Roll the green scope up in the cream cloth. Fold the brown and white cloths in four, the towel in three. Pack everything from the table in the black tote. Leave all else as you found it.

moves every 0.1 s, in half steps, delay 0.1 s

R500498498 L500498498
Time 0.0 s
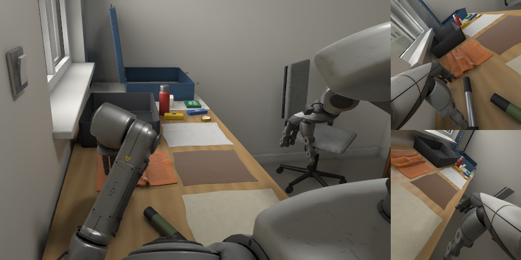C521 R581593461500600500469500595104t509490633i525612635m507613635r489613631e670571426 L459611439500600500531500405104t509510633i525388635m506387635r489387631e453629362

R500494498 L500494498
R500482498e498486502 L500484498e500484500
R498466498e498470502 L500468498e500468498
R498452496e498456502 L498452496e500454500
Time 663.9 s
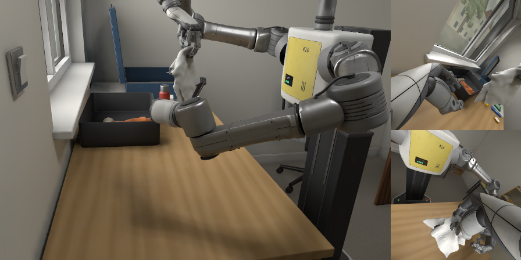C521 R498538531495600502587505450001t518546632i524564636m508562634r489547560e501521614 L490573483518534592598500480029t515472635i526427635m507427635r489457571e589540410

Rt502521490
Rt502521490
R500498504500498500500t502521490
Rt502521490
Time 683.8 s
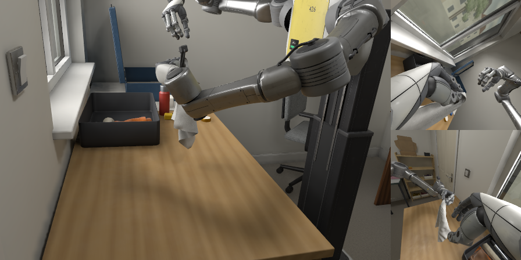C521 R493526562540586470444497417036t514524634i526577636m507577636r489543571e526494677 L493544517540491591590486460000t518454634i527444636m507450633r489453560e572526423

R497534490487528485500 Lt503472487
R495534489487528487500 Lt503472487
R495534487487528487500 Lt503472487
R497534486487528487500 Lt503472487
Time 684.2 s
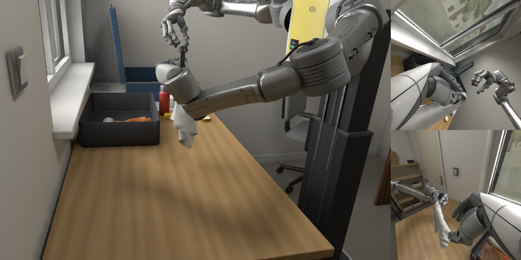C521 R491532560541579455428497430035t514525634i526576636m507576636r489543571e529498680 L493544517540491591590486460000t518454634i527444636m507450633r489453560e572526423

R500530484487524487500 Lt503472487
R499526486489520489500i500499500m500499500 Lt503472487
R499520488493516493500 Lt503472487
R501514492494512495500 Lt503472487
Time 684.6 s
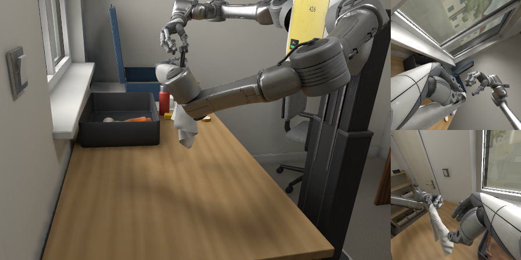C521 R490538556540571442418499443035t514525634i526576636m507576636r489543571e530504681 L493544517540491591590486460000t518454634i527444636m507450633r489453560e572526423

R502508496 Lt503472487
R502502498 Lt503472487
Lt503472487
Lt503472487
Lt503472487
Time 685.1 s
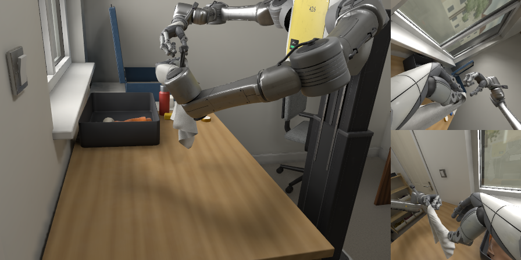C521 R490540555538570439416500446034t514525634i526575636m507575636r489543571e530507681 L493544517540491591590486460000t518454634i527444636m507450633r489453560e572526423

Lt503472487
Lt503472487
R502498498 Lt503472487
Lt503472487
Lt503472487
Lt503472487
Lt503472487
R504500498t500501500 L502498496498496502500t503472487
R504502496500502500500 L503496486496490504500t503472487
R504504496498504500500 L506494477493484507500t503472487
R505506494498504500500 L507494469491478509500t503472487
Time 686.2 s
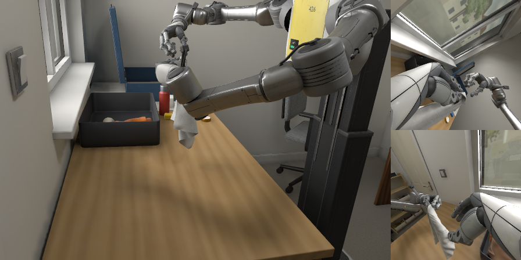C521 R490540555538570439415500447034t514526634i526575636m507575636r489543571e530508681 L493544516537493593592486463000t518454634i527444636m507450633r489453560e574526422

R505506494498504500500 L508492463487476511500t503472487
R503506494498504498500 L510490461485474511500t503472487
R503508494496504498500 L512488461483472510500t503472487
R503508494496504500500 L514488463481472510500t503472486
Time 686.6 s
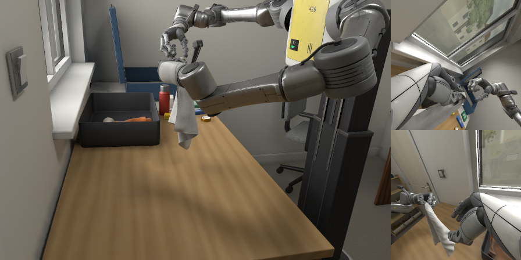C521 R490542554537568437414500449033t514526634i526575636m507575636r489543571e530511680 L493543509521504598597491479000t518454634i527444636m507450633r489453560e584525415

R503508494498506500500 L516486463479474508500t503472486
R503508494498506500500 L520486464477476506500t503472487
R505508494496504500500 L522486464477476506500t503472487
R505508494496504500500 L524484464478476504500t503472487
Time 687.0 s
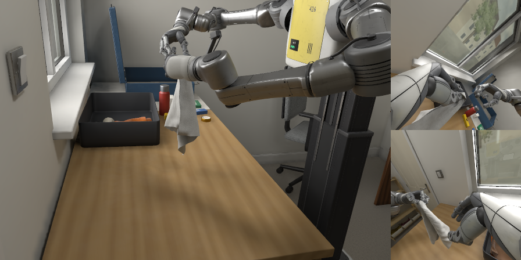C521 R490544552535567435412499452033t514526634i526575636m507575636r489543571e530515680 L495541501502519598600495499000t518454634i527444636m507450633r489453560e595521409

R503508494498506500500 L528482465476476502500t503472487
R503506494498506500500 L527482467476476500500t503472487
R502508496498504500500 L525480472474480499500t503472487
R502508496496504500500 L518478482470486499500t503472487
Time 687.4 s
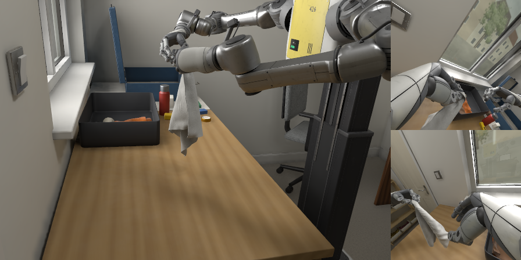C521 R490545551533565432411499455033t514526634i526575636m507575636r489543571e531519679 L499539494484535592598497518000t518454634i526444636m507450632r489453560e606512405

R502508496496506498500 L511476489468494497500t503472487
R502510496 L504476498466500497500t503472487
R502508496498504500500 L500474504466504497500t503472487
R502508496498504500500 L497476506464508494500t503472487
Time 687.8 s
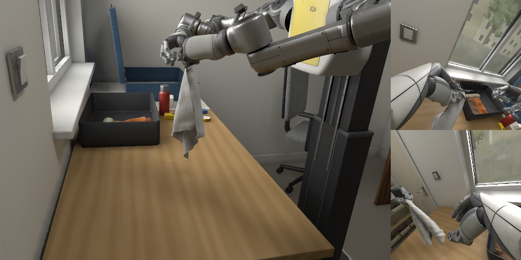C521 R490547550532564430409499458033t514526634i526575636m507575636r489543571e531524678 L501536490480554581597501524000t518454634i527444636m507450633r489453560e606492405

R505508494496506500500 L497476506464510494500t503472487
R505508494496506500500 L497474506466510495500t503472487
R504508496 L495476506466512495500t503472487i494518492
R502506496498504500500 L495476508466512495500t503472487
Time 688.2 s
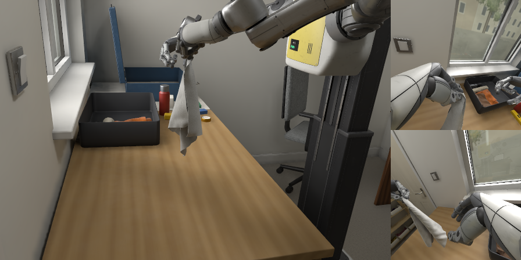C521 R490549548529562427408499462033t514526634i526575636m507575636r489543571e532529677 L501532491487573568598502517000t518454634i527444636m507450633r489453560e600470410

R503508494496506498500 L493476507466514495500t503472487
R503508494496506498500 L493478507466514495500t503472487i491515493e465400565
R502508496498504500500 L493478505466514497500t503472487e469410567
R505508494498504500500 L495480506468516497500t503472487e471418569
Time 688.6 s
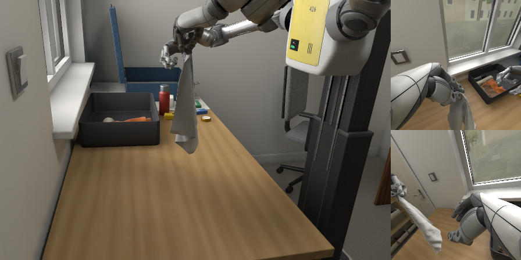C521 R490551547528560425406499465033t514526634i526575636m507575636r489543571e533534676 L499528491495586550600501508000t518454634i530446636m507450633r489453560e594449421

R505508494498506500500 L496480504470518499500t503472487i492517493e475424572
R503506494496506500500 L496480504470520501500t503472487e475434568
R503508494 L494484503472522501500t503472487e477444564
R503508494498504500500 L494486503476524502500t503472487e480454560
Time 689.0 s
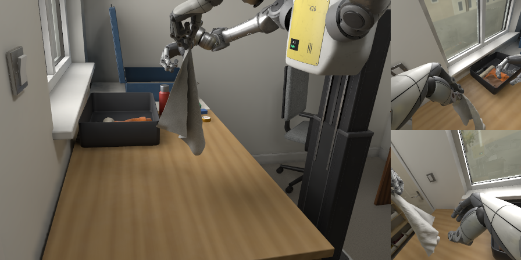C521 R490553546525559423405499468033t514526634i526575636m507575636r489543571e534539675 L498525491501595531600500495000t518454634i529445636m507450633r489453560e590434434

R503508494498506500500 L494486501478526504500t503472487e482462555
R503508494496506500500 L496486502477526506500t503472487e485468547
R505508492496504500500 L496488502479528508500t503472487e486480535
R505508492498504498500 L496488502481528508500t503472487e488494517
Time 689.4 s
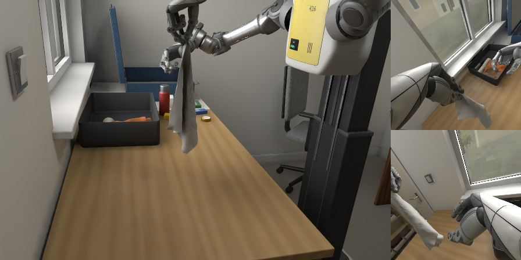C521 R490555545523557421404499471033t514526634i526575636m507575636r489543571e536544673 L496523490503599515597500477000t518454634i529446636m507450633r489453560e588426445

R503508494498504498500 L496490500481530506500t503472487e490510495
R503508492498506500500 L496492500483530506500t503472487e490524477
R503508492498506500500 L496492500483530506500t503472487e491532467
R505506492496504500500 L496490498483530508500t503471486e492536463
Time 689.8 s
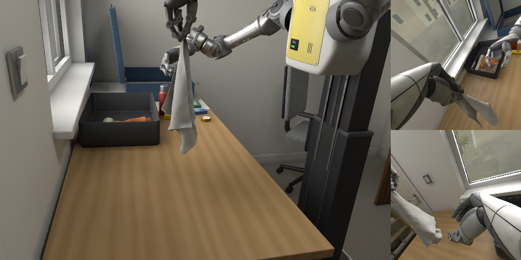C521 R490557544521556420403499474033t514526634i526575636m507575636r489543571e537548671 L495521490500600501591500458000t518454634i529446636m507450633r489453560e587427445

R505508494496504500500i500499500 L496492498485530509500t503471486e492538463
R505508494498504500500 L498494500487530509500t503471486e491540465
R503508494498506500500 L496492500489530511500t503471486
R503508494 L496492498489532511500t503471486
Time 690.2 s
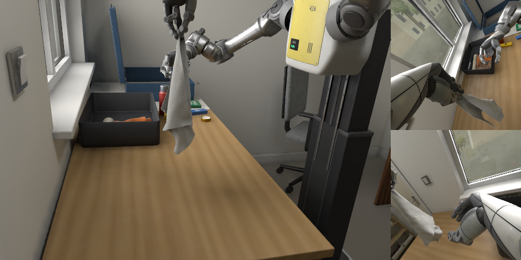C521 R490559542519554418403499477033t514526634i526575636m507575636r489543571e539553669 L493519489494599491580499439000t518454634i529446636m507450633r489453560e586434437

R503508494496504500500 L496494498489532511500t503471486
R503508494496504498500 L498496500491532511500t503471486
R505508492496506498500 L498496500491530511500t503471486
R505508494498506500500 L498496498493530511500t503471486
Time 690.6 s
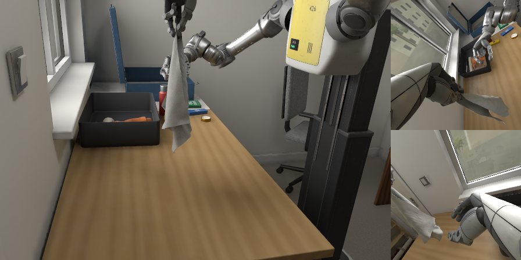C521 R490561541517552416402500480033t514526634i526574635m507575636r489543571e541558667 L491518489483598486564500423000t518454634i529446636m507450633r489453560e586438433

R503506494498504500500 L498496498493530511500t503471486
R503506494498504500500 L498496498495526512500t503471487
R502504496 L500498498495520510500t503471487
R502504498498502500500 L500498498497516506500t503471486
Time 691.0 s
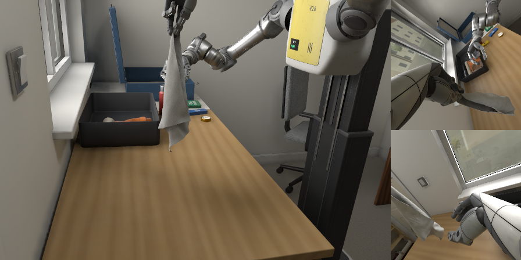C521 R490562539514551415401500484033t514526634i526574635m507575636r489543571e544562665 L490517488473595485547500412000t518454634i529446636m507450633r489453560e586443430

L502498500500510504500t503471486
Lt503471486
Lt503471486
Lt503471486
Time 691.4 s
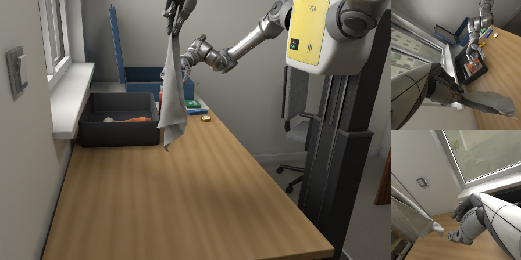C521 R490563539513550414401500485033t514526634i526574635m507575636r489543571e544563664 L489517488468594487540501408000t518454634i529446636m507450633r489453560e586445428

Lt503471486
Lt503471486
Lt503471486
Lt503471486
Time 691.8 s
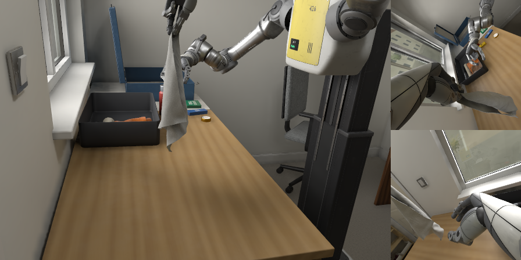C521 R490563539513550414401500485033t514526634i526574635m507575636r489543571e544563664 L489517488469594487540501408000t518454634i529446636m507450633r489453560e586445428

Lt503471486
Lt503471486
Lt503471486
L504498500498502500500t503471486
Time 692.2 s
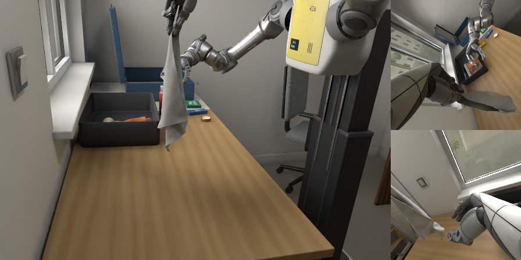C521 R490563539513550414401500485033t514526634i526574635m507575636r489543571e544563664 L489517488469594487540501408000t518454634i529446636m507450633r489453560e586445428

Lt503471486
L504500500500500500500t503471486
Lt503471486
Lt503471486
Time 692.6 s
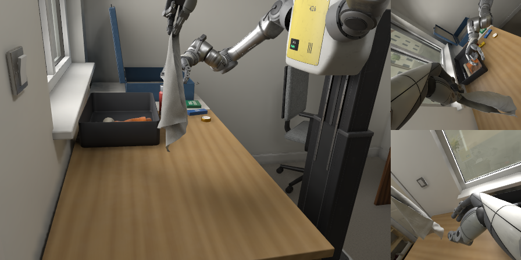C521 R490563539513550414401500485033t514526634i526574635m507575636r489543571e544563664 L489517488469594486540500408000t518454634i529446636m507450633r489453560e586445428

L502498500t503471486
Lt503471486
Lt503471486
Lt503471486
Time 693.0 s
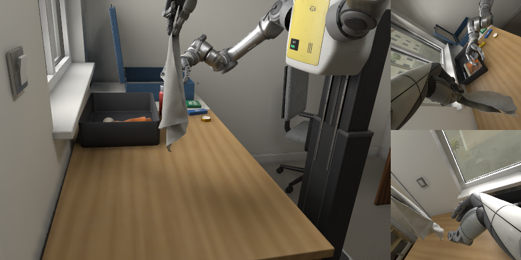C521 R490563539513550414401500485033t514526634i526574635m507575636r489543571e544563664 L489518488469594487540500408000t518454634i529446636m507450633r489453560e586445428

Lt503471486
Lt503471486
Lt503471486
Lt503471486
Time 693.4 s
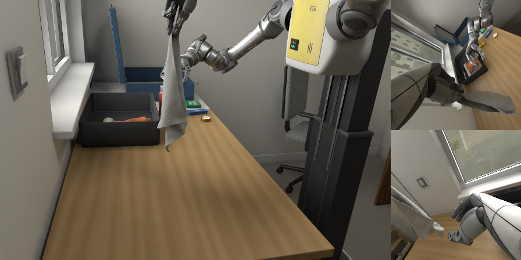C521 R490563539513550414401500485033t514526634i526574635m507575636r489543571e544563664 L489518488469594487540500408000t518454634i529446636m507450633r489453560e586445428

Lt503471486
Lt503471486
Lt503471486
Lt503471486
Lt503471486
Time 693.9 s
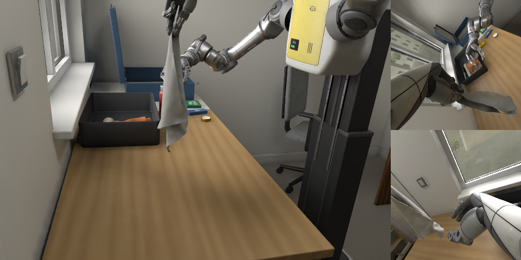C521 R490563539513550414401500485033t514526634i526574635m507575636r489543571e544563664 L489518488469594487540500408000t518454634i529446636m507450633r489453560e586445428

Lt503471486
Lt503471486
Lt503471486
Lt503471486
Rt500501500m500499500 Lt503471486
R494498495500496500500 Lt503471486
R485498492500490500500t500502500i500499500 Lt503471486
R475498487498486500500t500501500 Lt503471486
R470500483498482500500m500499500 Lt503471486
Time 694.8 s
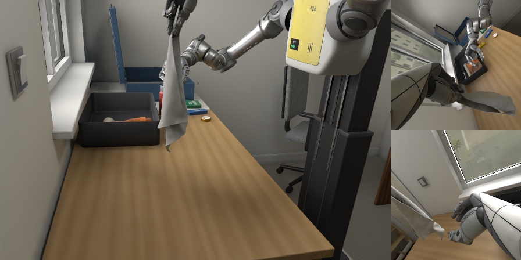C521 R489563538516550415402500481031t515527634i526574635m507575636r489543571e542561664 L489517488469594487540500408000t518454634i529446636m507450633r489453560e586445428

R468500479498480500500e442438496 Lt503471486
R470498475498478500500t500501500 Lt503471486
R473498473498478500500 Lt503471486
R477496472498478498500i500499500m500499500 Lt503471486
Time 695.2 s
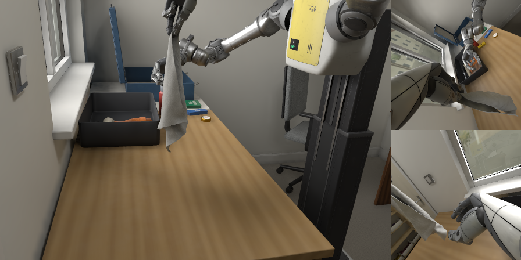C521 R483563534528548417405500468030t515528634i526574635m507574635r489543571e532550663 L489518488469594486540500408000t518454634i529446636m507450633r489453560e586446428

R481498470498480498500 Lt503471486
R483498470498480500500 L504498500t503471486
R489498473498482500500 Lt503471486
R490498481498486500500e449400467 Lt503471486
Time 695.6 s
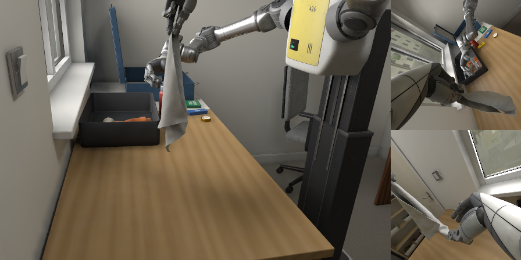C521 R479563527541546421411500454028t515528634i526573635m507573635r489543571e520534659 L489518488469594486540500408000t518454634i529446636m507450633r489453560e586445428

R494500483500488498500e456408461 Lt503471486
R492500477500488500500t500501500e470466457 Lt503471486
R498500464500482500500 Lt503471486
R503504454500478498500 Lt503471486
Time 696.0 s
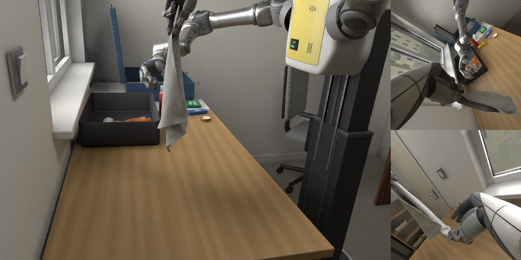C521 R476563523549545425416500446028t515528634i526573635m507573635r489543571e511518652 L489517488469594486540500408000t518454634i529446636m507450633r489453560e586445428

R503506454498480498500 Lt503471486
R505508452498482498500i500499500m500499500 Lt503471486
R507508452498482498500 Lt503471486
R507506454498484498500 Lt503471486
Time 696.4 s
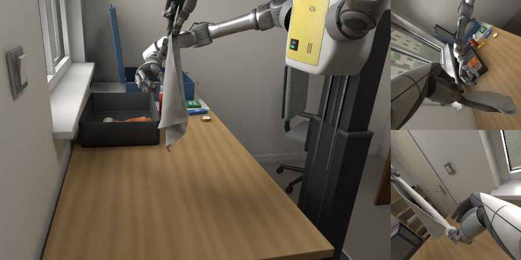C521 R477565514560543432425501434027t515529635i526572635m507572635r489543571e511532640 L489518488469594487540500408000t518454634i529446636m507450633r489453560e586445428

R508506463498488500500 Lt503471486
R507504471498490500500 Lt503471486
R506504479498492500500 Lt503471486
R505500486 Lt503471486
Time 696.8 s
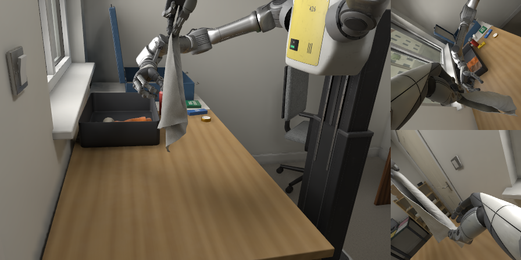C521 R478566506567541438432500427027t515529635i526572635m507572635r489543571e510538629 L489518488469594487540500408000t518454634i529446636m507450633r489453560e586445428

R504500496 Lt503471486
R504498500500500500500 Lt503471486
Lt503471486
R502498502 Lt503471486
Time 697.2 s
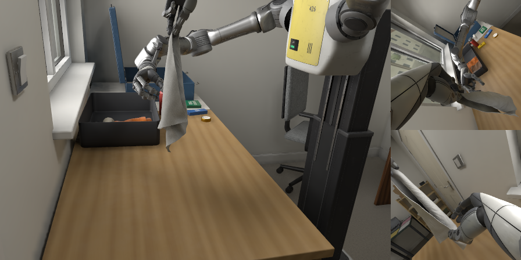C521 R479567504568541439434500425027t515529635i526572635m507572635r489543571e510539627 L489517488469594487540500408000t518454634i529446636m507450633r489453560e586445428

Lt503471486
Lt503471486
Lt503471486
Lt503471486
Lt503471486
R502496504 Lt503471486
Lt503471486
Lt503471486
Lt503471486
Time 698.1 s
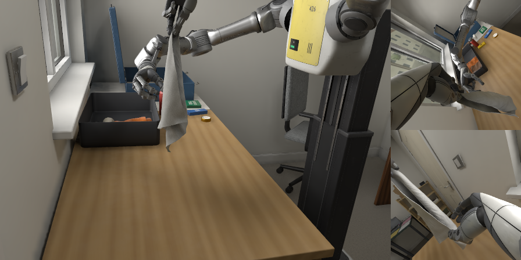C521 R478567504568541439434500425027t515529635i526572635m507572635r489543571e510539627 L489518488469594487540500408000t518454634i529446636m507450633r489453560e586445428

R504498500 Lt503471486
R506500499 Lt503471486
R509500495 Lt503471486
R511502491 Lt503471486
R513502489 Lt503471486
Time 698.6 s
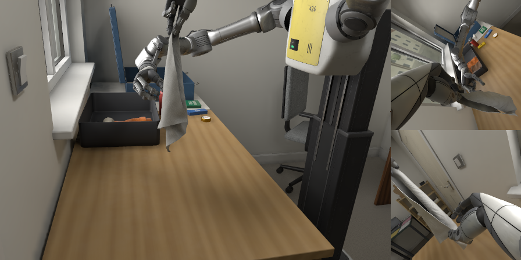C521 R479567503568541439434500425027t515529635i526572635m507572635r489543571e510539627 L489518488469594487540500408000t518454634i529446636m507450633r489453560e586445428

R515502489 Lt503471486
R515502489 Lt503471486
R517502490 Lt503471486
R517502490e499498490 Lt503471486
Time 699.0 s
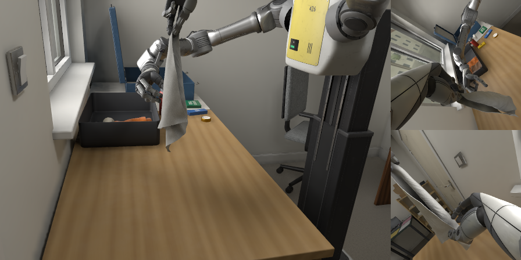C521 R482568501568541439434500425027t515529635i526572635m507572635r489543571e510539626 L489518488469594487540500408000t518454634i529446636m507450633r489453560e586445428

R517504492e497498490 Lt503471486
R517504492 Lt503471486
R517506492 Lt503471486
R517504492t500501500 Lt503471486
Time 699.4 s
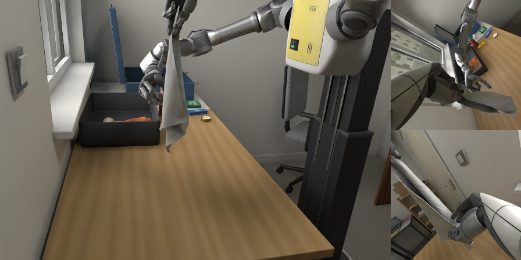C521 R485569498568541439434500425027t515529635i526572635m507572635r489543571e510539625 L489518488469594487540500408000t518454634i529446636m507450633r489453560e586445428

R515504493 Lt503471486
R513502495 Lt503471486
R510502497 Lt503471486
R510502499 Lt503471486
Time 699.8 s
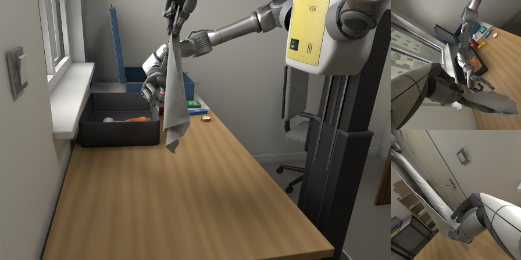C521 R487570497568541439434500425026t515530635i526572635m507572635r489543571e510539625 L489518488469594487540500408000t518454634i529446636m507450633r489453560e586445428

Lt503471486
Lt503471486
Lt503471486
Lt503471486
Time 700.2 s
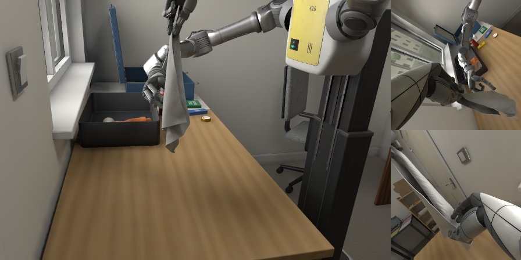C521 R488571497568541439434500425026t515530635i526572635m507572635r489543571e510539625 L489518488469594487540500408000t518454634i529446636m507450633r489453560e586445428

Lt503471486
Lt503471486
Lt503471486
Lt503471486
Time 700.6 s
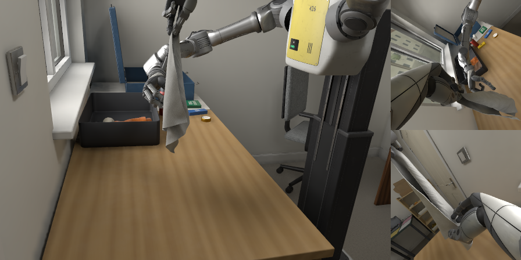C521 R488571497568541439434500425026t515530635i526572635m507572635r489543571e510539625 L489518488469594487540500408000t518454634i529446636m507450633r489453560e586445428

Lt503471486
Lt503471486
Lt503471486
Lt503471486
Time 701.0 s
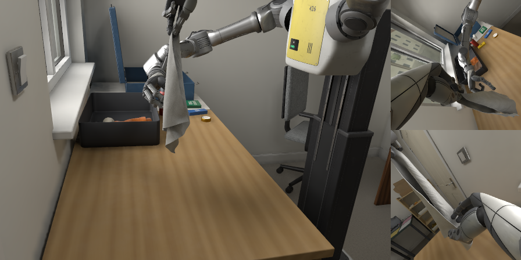C521 R488571497568541439434500425026t515530635i526572635m507572635r489543571e510539625 L489518488469594487540500408000t518454634i529446636m507450633r489453560e586445428

Lt503471486
Lt503471486
Lt503471486
Lt503471486
Lt503471486
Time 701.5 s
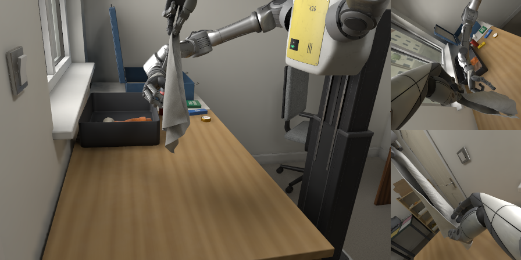C521 R488571497568541439434500425026t515530635i526572635m507572635r489543571e510539625 L489518488469594487540500408000t518454634i529446636m507450633r489453560e586445428

Lt503471486
Lt503471486
Lt503471486
Rt500502500i500498500m500498500 Lt503471486
R504498500t500504499m500498499 Lt503471486
R506498501t501510498i499496499m500496499r500501498 Lt503471486
R506498501t500501500i500498500m500498500r500500501 Lt503471486
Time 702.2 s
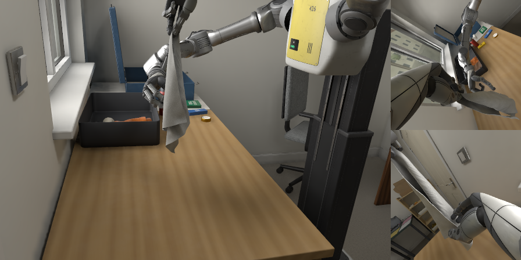C521 R488571496568541439434500425022t515532634i526570635m507570635r489543571e510539625 L489518488469594487540500408000t518454634i529446636m507450633r489453560e586445428

R506498501t500504499i500497499m500498499r500500499 Lt503471486
R506498501t499497501i500500501m500500501r500500501 Lt503471486
R506498501t500500501i500497501m500497501 Lt503471486
R506498501t500506498i500497499m500497499r500501500 Lt503471486
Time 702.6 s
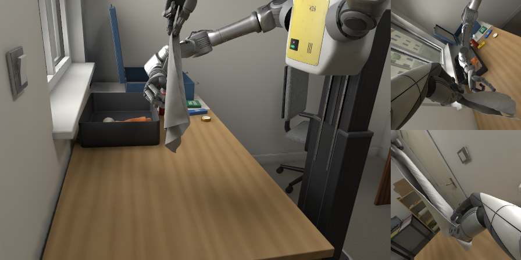C521 R489571496568541439434500425015t516536634i525567635m507568635r489543570e510539625 L489518488469594487540500408000t518454634i529446636m507450633r489453560e586445428

R506498501500498500500t502520494i499490497m500491496r500500497 Lt503471486
Rt502521493i498490497m500490496 Lt503471486
R504500502t501512496i499494498m500494498r500500497 Lt503471486
Rt500507498i499496499m499497500r500500497 Lt503471486
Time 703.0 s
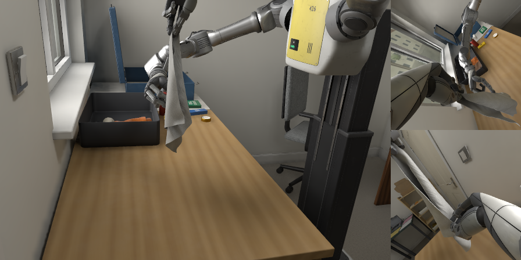C521 R490571496569541440434500425000t518546631i525562634m507561633r489544568e510540624 L489518488469594487540500408000t518454634i529446636m507450633r489453560e586445428

Rt499503499i500497499m499498500r500500497 Lt503471486
Rt499500500i500498500m500499500r500501497 Lt503471486
Rt499500500r500501497 Lt503471486
Rt500508497i499495498m500496498 Lt503471486
